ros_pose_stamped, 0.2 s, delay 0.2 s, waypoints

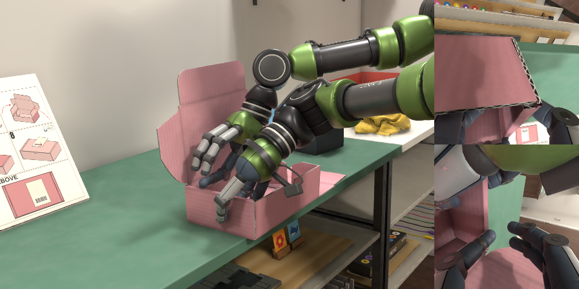R 551 154 924, 24 88 -41, -9 44 89, 16, tips 0 -23 149, 12 10 147, -12 10 147. L 503 166 852, 52 12 -85, 11 97 21, 12, tips 0 14 143, 12 -16 146, -12 -14 145. Base. Camera 113 851 1189, 49 -83 -26, -87 -49 -6
right_pose: {position: {x: 0.5511, y: 0.1540, z: 0.9239}, orientation: {x: 0.025, y: 0.840, z: 0.527, w: 0.130}}
right_gripper: {position: 0.0158}
right_thumb: {thumb_x: 0.0000, thumb_y: -0.0230, thumb_z: 0.1493}
right_index: {index_x: 0.0115, index_y: 0.0098, index_z: 0.1467}
right_middle: {middle_x: -0.0115, middle_y: 0.0100, middle_z: 0.1466}
left_pose: {position: {x: 0.5033, y: 0.1664, z: 0.8523}, orientation: {x: 0.081, y: 0.957, z: 0.087, w: 0.263}}
left_gripper: {position: 0.0121}
left_thumb: {thumb_x: 0.0000, thumb_y: 0.0140, thumb_z: 0.1430}
left_index: {index_x: 0.0115, index_y: -0.0162, index_z: 0.1464}
left_middle: {middle_x: -0.0115, middle_y: -0.0143, middle_z: 0.1455}
base: {forward: 0.0000, left: 0.0000, turn_left: 0.000}

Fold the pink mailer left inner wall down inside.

right_pose: {position: {x: 0.5452, y: 0.1058, z: 0.9431}, orientation: {x: 0.038, y: 0.841, z: 0.522, w: 0.138}}
right_gripper: {position: 0.0352}
right_thumb: {thumb_x: 0.0000, thumb_y: -0.0420, thumb_z: 0.1513}
right_index: {index_x: 0.0115, index_y: 0.0103, index_z: 0.1472}
right_middle: {middle_x: -0.0115, middle_y: 0.0102, middle_z: 0.1471}
left_pose: {position: {x: 0.5040, y: 0.1671, z: 0.8529}, orientation: {x: 0.081, y: 0.957, z: 0.087, w: 0.263}}
left_gripper: {position: 0.0282}
left_thumb: {thumb_x: 0.0000, thumb_y: 0.0240, thumb_z: 0.1450}
left_index: {index_x: 0.0115, index_y: -0.0223, index_z: 0.1464}
left_middle: {middle_x: -0.0115, middle_y: -0.0223, middle_z: 0.1465}
base: {forward: 0.0000, left: -0.0005, turn_left: -0.001}
